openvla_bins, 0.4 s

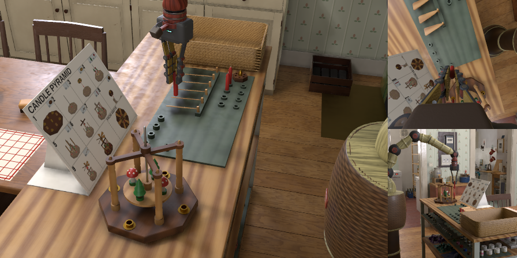R -53 -153 1357, -1 81 58, 83 33 -44, 11. Base. Camera 907, 2 -82 -57

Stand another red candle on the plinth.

88 160 58 128 131 130 1 128 128 128
